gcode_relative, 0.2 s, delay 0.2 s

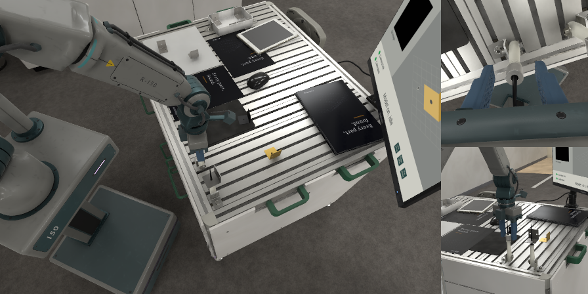R 434 277 119, -1 0 -100, 50 -87 0, 47. Camera 633 -35 723, -20 48 -85, 94 35 -2

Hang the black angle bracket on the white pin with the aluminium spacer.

G91 G1 X19.9 Y31.0 Z4.6 A0.0 B0.0 C0.0 S61.6
